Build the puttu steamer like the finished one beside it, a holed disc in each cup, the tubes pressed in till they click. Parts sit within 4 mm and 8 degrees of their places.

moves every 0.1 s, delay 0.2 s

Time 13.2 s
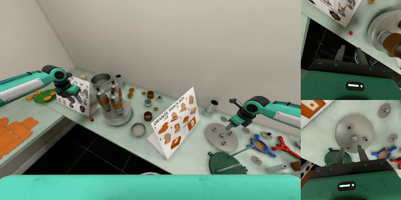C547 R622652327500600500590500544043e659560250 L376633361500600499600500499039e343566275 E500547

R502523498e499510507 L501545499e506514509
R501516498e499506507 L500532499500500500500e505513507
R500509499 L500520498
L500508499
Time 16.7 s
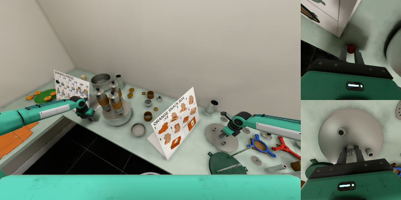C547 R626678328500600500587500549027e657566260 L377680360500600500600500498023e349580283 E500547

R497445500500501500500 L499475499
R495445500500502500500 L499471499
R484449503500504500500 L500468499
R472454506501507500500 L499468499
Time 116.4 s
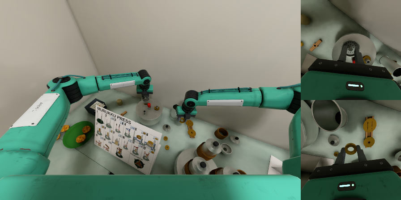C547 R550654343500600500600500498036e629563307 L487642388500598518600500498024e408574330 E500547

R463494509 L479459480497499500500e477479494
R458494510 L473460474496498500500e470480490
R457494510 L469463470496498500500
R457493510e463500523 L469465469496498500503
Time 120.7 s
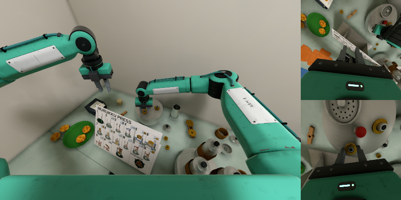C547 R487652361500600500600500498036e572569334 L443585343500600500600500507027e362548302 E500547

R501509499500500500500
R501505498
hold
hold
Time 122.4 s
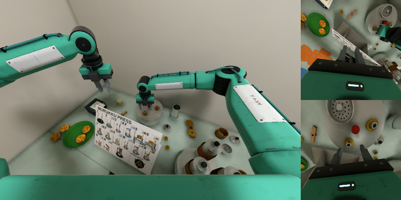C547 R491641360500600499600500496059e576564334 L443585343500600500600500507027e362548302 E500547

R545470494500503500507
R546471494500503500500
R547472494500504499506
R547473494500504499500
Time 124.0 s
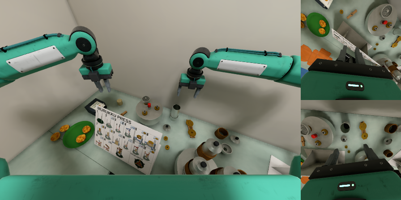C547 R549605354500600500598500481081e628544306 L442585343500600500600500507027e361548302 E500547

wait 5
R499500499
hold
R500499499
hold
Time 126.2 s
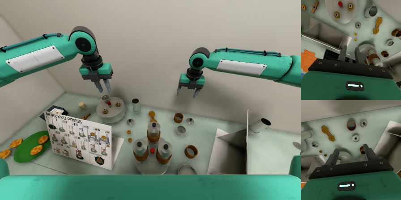C547 R548605354500600500598500481081e623544309 L442585343500600500600500508027e356548301 E500547

B492475482
B496488491
B499494496
B500488492
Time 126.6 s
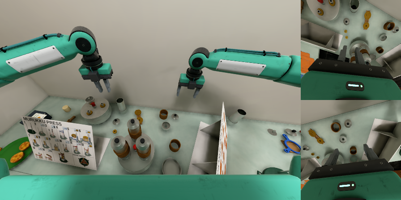C547 R547605355500600500598500481081e625544308 L442585343499600500600501508027e358548302 E500547

B500475484
B499462476
B499451469
B498444464
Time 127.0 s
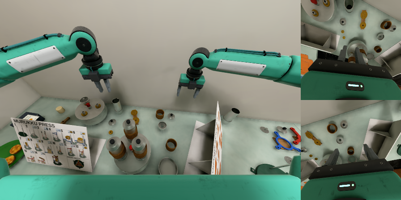C547 R550605354501600500598499481081e632544306 L444586343501600500600499507027e365548302 E500547

L500499498500500500500 B498440462
B498439461
B498440461
B497443462
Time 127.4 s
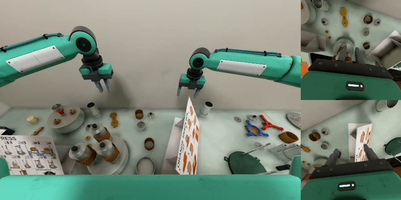C547 R548605354500600500598500481081e623544308 L442585342500600500600500507027e356548299 E500547

B498449466
B499458472
B499468479
B500480487
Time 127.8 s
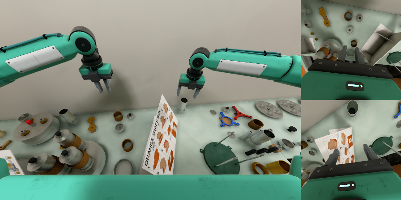C547 R548605354500600500598500481081e626544307 L442585343500600500600501507027e359548301 E500547

B501492494
B502492495
B505483489
B508470481
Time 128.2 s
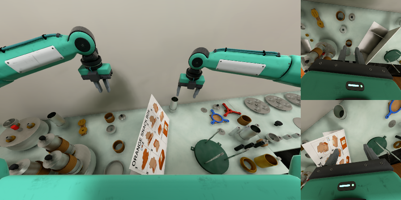C547 R548605354501600500598499481081e628544307 L442585343500600500600500507027e362548301 E500547

B511459473
B513449467
B515443463
B516441462
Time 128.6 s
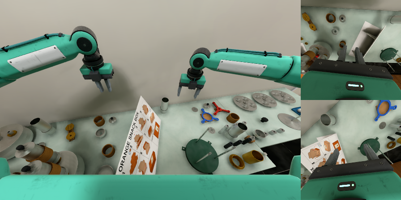C547 R549605354501600500598499481081e629544306 L444585343500600500600500507027e363548302 E500547

B516440461
B514442462
B513446464
B512453468
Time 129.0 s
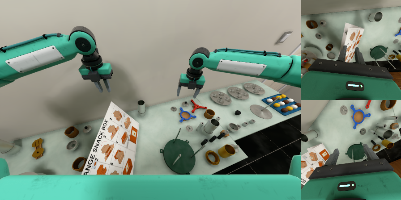C547 R548605354501600500598499481081e624544307 L442585342500600500600500507027e357548298 E500547

B511462474
L496500499 B508472482
B505484490
hold
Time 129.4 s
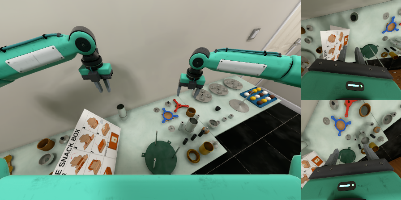C547 R548605354500600500598500481081e626544306 L442585342500600500600500507027e359548301 E500547

hold
hold
hold
hold
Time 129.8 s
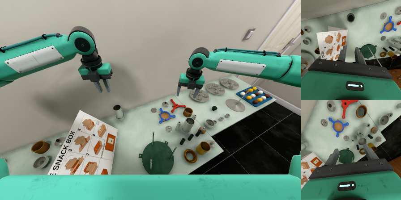C547 R548605354501600500598499481081e628544307 L442585343500600500600500507027e361548301 E500547

hold
hold
hold
R503501498 L503504501
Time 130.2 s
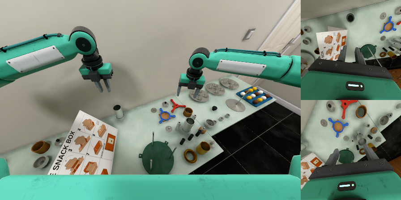C547 R548605354500600500598500481081e628544306 L442585343500600500600500507027e361548301 E500547

R508505498 L509509505
R516512499 L518518511
R522517499 L525526517
R528521498 L530531520
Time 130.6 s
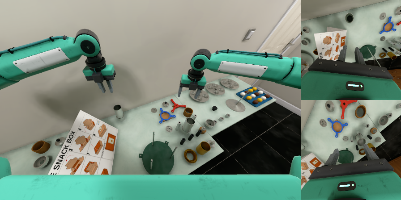C547 R551607354500600500598500481081e630545306 L445588345500600500600500507027e363549304 E500547

R532524497 L531533520
R533525496 L532534520
R533525496e516510481 L532534521e530514523
R533525497e514509482 L531534521e532514522
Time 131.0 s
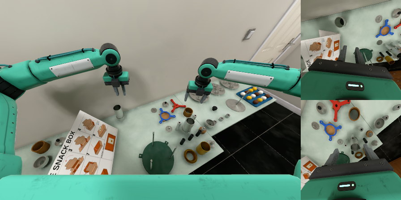C547 R564617354500600500598500481081e636550299 L458603354500600499600500507027e373554313 E500547

R533525497e513510483 L530534521e533515521
R533525497 L531535521
R533525497 L531535521
R532525497 L531534522
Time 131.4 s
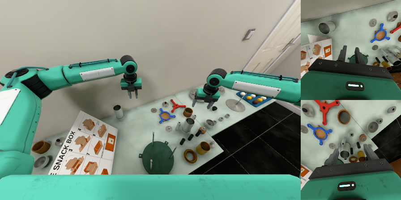C547 R579629353500600500598500481081e643556290 L472619364500600499600501507027e387561323 E500547

R532524497 L531534522
R532525497 L530534521
R530526497 L530534521
R530527497 L529535521501501499500e542517508
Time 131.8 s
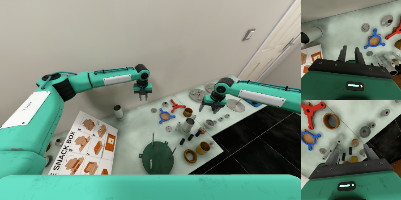C547 R595643352500600500598500481081e649561280 L488637375499600499600501507027e407572331 E500547

R529528497e503505494 L528537520
R525530497501501500500 L526539518
R519530498 L522541515
R511531498500500500500 L512542509
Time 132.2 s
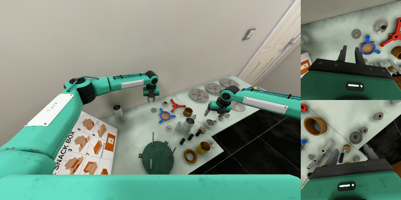C547 R607653351500600500598500481081e650563276 L499651383500600499600500507027e420577333 E500547

R502527499 L503540503
R498519499 L498530501
R498511499 L498518499
R499504499 L499507499
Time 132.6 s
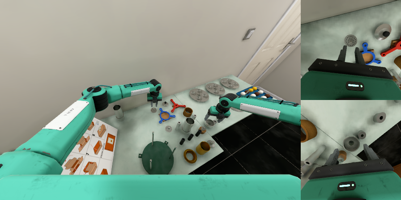C547 R611667351500600500598500481081e649567277 L504669387500600499600500506027e433588331 E500547

hold
L499499499
R499499499
hold
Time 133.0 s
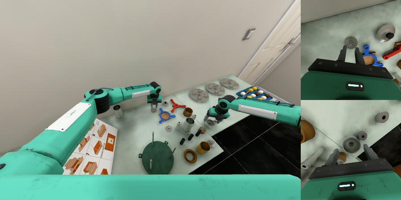C547 R611669351500600500598500481081e649568278 L504673387500600500600500506027e434591330 E500547

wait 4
R499498499 L498499500
hold
R499498499
hold
hold
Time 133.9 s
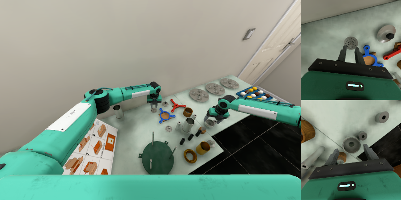C547 R611669351500600500598500481081e649568278 L504673387500600500600500507027e434591330 E500547

R500503499 L499501499
R501508499 L498505499
R500513499 L498510499e508504499
R500516500 L499513499
R500515499 L499511499
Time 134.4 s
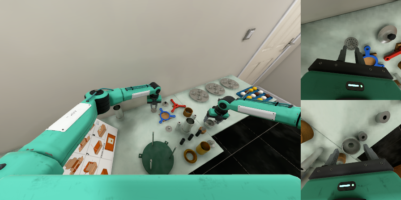C547 R611673351500600500598500481081e649570279 L503675387500600500600500507027e435592330 E500547

R500510499 L499508499
R498504499
hold
hold
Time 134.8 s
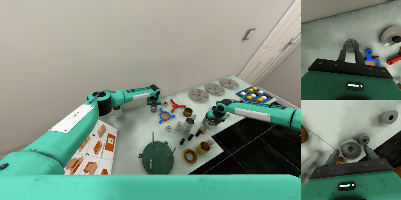C547 R611678351500600500598500481081e647572281 L503680387500600500600500507027e436594329 E500547

hold
R500499499500500500460 L499499499500500500473
R500499499500500500460
R499498499500500500460
R499498499500500500460
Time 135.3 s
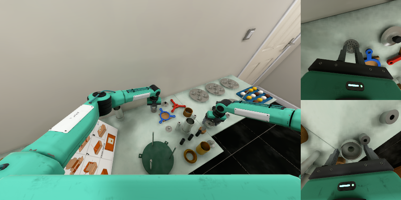C547 R612678351500600500598500481071e647572281 L503679387500600500600500507017e436594329 E500547

R499498499500500500490
R499498499500500500490
R499495499500500500490 L499496499
R499489499 L499490499
R499478499e502491498 L499479499
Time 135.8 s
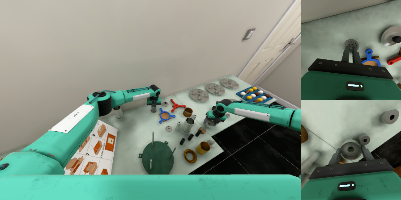C547 R611678351500600500598500481064e647572281 L503679387500600500600500506012e436594329 E500547

R499464499e505485493 L499466498
R499454499e506485490 L499456498
R498450499e506486489 L498451499
R492451501500499500500e503486495 L495449497
